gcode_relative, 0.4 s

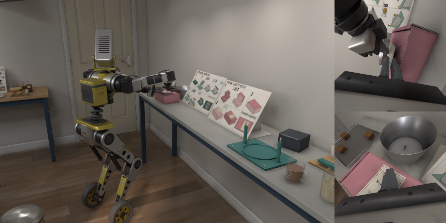R 655 -83 92, 70 27 -66, 36 -93 0, 0. L 571 -41 94, 84 -51 -21, -19 9 -98, 7. Base. Camera -1074 -1563 632, 71 63 -31, 66 -75 -1

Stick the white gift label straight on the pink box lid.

T2 G91 G1 X-10.2 Y4.5 Z2.0 A0.0 B0.0 C0.0 S11.3
